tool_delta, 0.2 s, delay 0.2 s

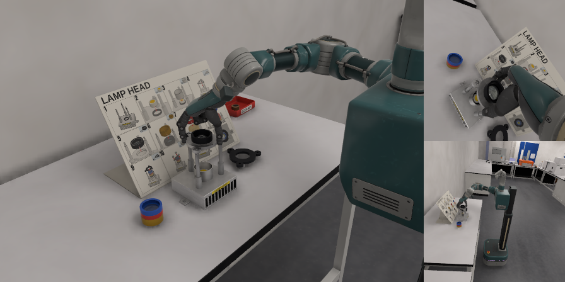R -45 477 883, -1 100 2, -97 -2 24, 76, tips 14 -1 124, 24 90 125, 6 91 125, -10 43 56, -22 42 51. Base. Camera 643, -2 48 88, 100 4 0

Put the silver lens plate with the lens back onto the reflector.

R500500511500500500485t501523500i499489500m500488499r500499500l501499501 B500500500
